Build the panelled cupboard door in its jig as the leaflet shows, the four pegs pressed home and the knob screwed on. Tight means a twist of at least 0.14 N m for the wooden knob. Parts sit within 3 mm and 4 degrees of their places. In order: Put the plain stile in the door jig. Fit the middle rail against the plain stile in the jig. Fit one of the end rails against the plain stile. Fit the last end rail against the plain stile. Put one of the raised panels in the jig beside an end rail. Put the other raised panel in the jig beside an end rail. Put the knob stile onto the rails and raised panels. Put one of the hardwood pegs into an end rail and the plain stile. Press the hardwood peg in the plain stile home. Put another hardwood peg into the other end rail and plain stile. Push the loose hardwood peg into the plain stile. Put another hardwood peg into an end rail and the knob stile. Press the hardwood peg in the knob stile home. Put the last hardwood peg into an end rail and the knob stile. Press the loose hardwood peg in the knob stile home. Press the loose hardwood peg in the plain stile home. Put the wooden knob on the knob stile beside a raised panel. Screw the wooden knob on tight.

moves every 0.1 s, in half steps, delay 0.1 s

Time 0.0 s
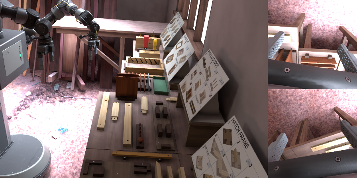C528 R392669613500600500516500599110e326584588 L444693712500600500516500599110e393616749

hold
R500498500 L500498500
R500492500e500492500 L500490500e500492500
R500482500e500482500 L500480500e500482500
R498472500e500470500 L500470500e500470500
R498464500e500462500 L498464500e500462500
R498454500e500456500 L498456500e500456500
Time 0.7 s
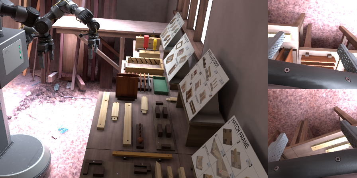C528 R392666613500600500516500599110e326581588 L444690712500600500516500599110e392613749

R500448500e498454500 L500448500e498452498
R500442500e496452502 L500442500e498450496
R500448500e498454502 L500448500e498452498
R500454500e500456500 L498456500e500456500
R500458500e500458500 L500458500e500458500
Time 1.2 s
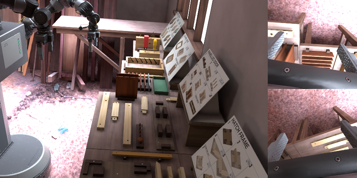C528 R392653613500600500516500599110e326569589 L444677712500600500515500599110e392601748

R500458500e500456500 L500458500e500456500
R500456500e500456500 L500456500e500456500
R500458500e502456500 L500458500e500458500
R500454500e500456500 L500454500e500456500
R500456500e500454500 L500456500e500456500
